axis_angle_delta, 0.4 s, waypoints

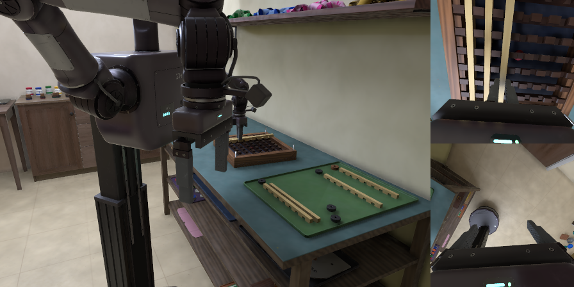R 433 -358 389, 0 0 -100, 0 -100 0, 110. L 75 723 82, 3 3 -100, 69 -73 0, 12. Base. Camera 642 -752 608, -41 85 -34, 90 44 0

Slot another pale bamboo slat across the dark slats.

right position: 0.0 0.0 0.0
left position: -0.1 0.0 -1.0; gripper: 0.0
base: 0.0 0.0 0.0
